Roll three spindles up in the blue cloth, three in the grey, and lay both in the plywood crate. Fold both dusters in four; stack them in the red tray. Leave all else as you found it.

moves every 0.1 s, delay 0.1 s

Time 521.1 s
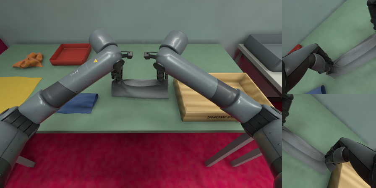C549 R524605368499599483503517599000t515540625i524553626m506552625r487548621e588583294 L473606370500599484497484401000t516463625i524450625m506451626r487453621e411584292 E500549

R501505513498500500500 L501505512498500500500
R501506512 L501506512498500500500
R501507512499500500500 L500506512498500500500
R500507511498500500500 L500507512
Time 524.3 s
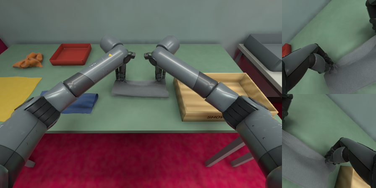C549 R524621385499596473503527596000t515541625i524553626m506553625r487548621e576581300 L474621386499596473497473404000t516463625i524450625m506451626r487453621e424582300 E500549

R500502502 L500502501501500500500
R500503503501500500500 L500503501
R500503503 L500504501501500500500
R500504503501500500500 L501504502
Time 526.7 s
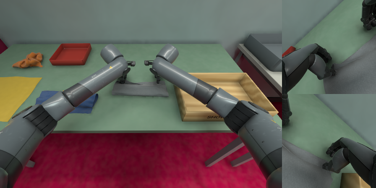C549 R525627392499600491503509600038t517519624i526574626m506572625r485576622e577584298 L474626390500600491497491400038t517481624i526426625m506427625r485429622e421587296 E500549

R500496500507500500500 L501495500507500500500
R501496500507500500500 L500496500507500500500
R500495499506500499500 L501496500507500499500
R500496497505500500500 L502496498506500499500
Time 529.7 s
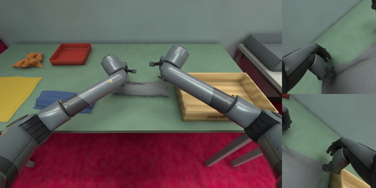C549 R530612387500599514503486599041t517518623i526576624m506576625r485577621e591585291 L476625392500599514497514401042t517483624i526425625m506424625r485424621e417591291 E500549

R510488496 L498503505
R512489495 L498503505
R515489495 L499502505
R516489495 L499501505
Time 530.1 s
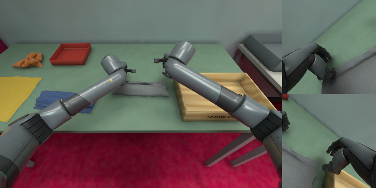C549 R534607385500599514503486599041t517518623i526576624m506576625r485577621e594584289 L475627395500599514497514401042t517483624i526425625m506424625r485424621e418591292 E500549

R516489494 L498502506
R517490494 L498501506
R518490495 L498501506
R519492495 L498500506
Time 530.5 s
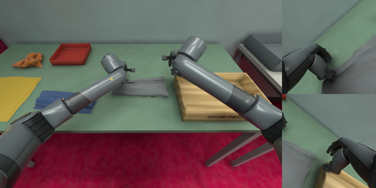C549 R542602383500599514503486599041t517518623i526576624m506576625r485577621e599582286 L474627397500599514497514401042t517483624i526425625m506424625r485424621e419590293 E500549

R519493494 L499500506
R521495494 L499500506
R521495495 L499500506
R521495495e514493488 L499500506
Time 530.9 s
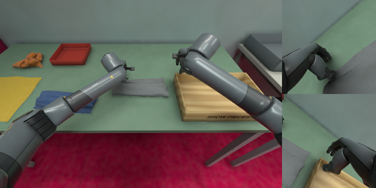C549 R550599381500599514503486599041t517518623i526576624m506576625r485577621e605581282 L474627400500599514497514401042t517483624i526425625m506424625r485424621e421590294 E500549

R521496494e514493487 L499500506
R522496494e513494487 L499500506
R521496494e512494487 L499500506
R519495495 L498500505
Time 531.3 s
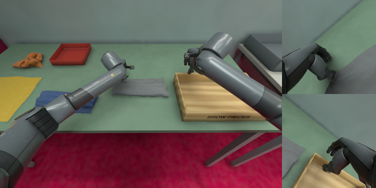C549 R560597378500599514503486599042t517518623i526576624m506576625r485577621e611578276 L473627403500599514497514401042t517483624i526425625m506424625r485424621e422588295 E500549

R516496496 L499500504500500500500
R511497497 L499500503
R507499498 L500500502
hold
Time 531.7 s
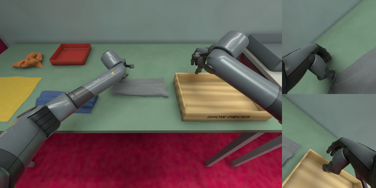C549 R566595376500599514503486599042t517518623i526576624m506576625r485577621e614576272 L472628405500599514497514401042t517483624i526425625m506424625r485424621e423588296 E500549

hold
hold
Rt500494500i501506500m500505500r500505500 L499499500t500504500i500495500m500495500r500496500
Rt500489500i501511500m500511500r499511500 L497499501t500510500i501490500m500490500r499490500
R499500500t500484500i501515500m500515500r499515500 L495498502t500515500i501485500m500485500r499486500
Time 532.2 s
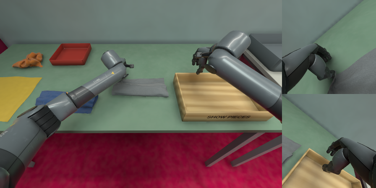C549 R567595376500599514503486599044t517517623i526577624m506577625r485578621e615576272 L472628405500599514497514401043t517483624i526423625m506423625r485423621e424588296 E500549

Rt500483500i501516500m500517500r499516500 L492497502t500517500i502483500m500483500r499484500
R497500500t500486500m500513500r499513500 L490495502t500517500i502483500m500483500r499484500
R494499499i501508500 L487491501t500513499m500487500r499490500
R490500498 L484485498i501494499r499493500
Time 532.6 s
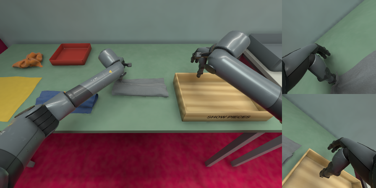C549 R567595376500599514503486599083t517497624i528596625m506597625r483597621e614576272 L469626406500599514497514401084t517503624i528402625m506403625r483403621e422587296 E500549

R486500498 L481481495
R480501497m500501500 L477480491499500500500e477492494
R475502497 L475480487
R471503497499500500500 L472483482498501500500
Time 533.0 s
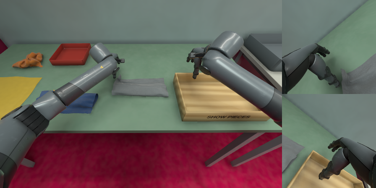C549 R561596375500599514503486599090t517494623i528600625m506600625r483600621e612577274 L461619404500599514497514401096t517510623i529396624m506396625r482397621e414584294 E500549

R469504496498500500500 L470487479
R467504496498500500500 L469489477498501500500
R466504497498500500500 L468491476497501500500
R466505497498500500500 L468491476
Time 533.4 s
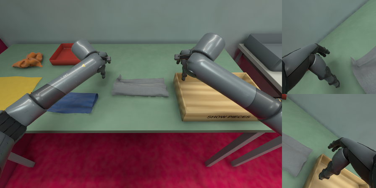C549 R547597374500599511503489599090t517494623i528600625m506600625r483600621e606580280 L449613395501599512496512401096t517510623i529396624m506396625r482397621e402583287 E500549

R466505497498500500500e482502516 L469492476498500500500
R467506496498500500500 L469493475497500500500
R467507496498500500500 L469495475497501500500
R467510497 L469499474497501501500e477488473
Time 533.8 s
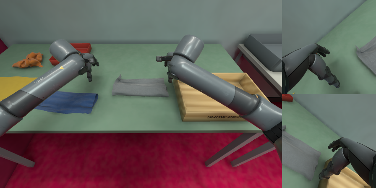C549 R532600372500600508503492600090t517494623i528600625m506600625r483600621e598582287 L435609384501600509496509400096t517510623i529396624m506396625r482397621e391580276 E500549

R467512498499500500500 L470502474e478487471
R467513497498499500500 L471504474498501500500
R467515497 L470506473498501500500
R467515498499500500500 L471506473498501500500
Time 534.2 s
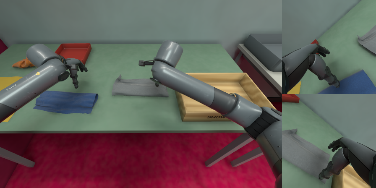C549 R518605371500600506503494600090t517494623i528600625m506600625r483600621e588584293 L421610372500600506494506400096t517510623i529396624m506396625r482397621e381575263 E500549

R468515498498500500500 L471507473497501500500
R471513498 L474506476
R475512498499500500500 L478505480498501500500
R482508498e488500505 L485504485
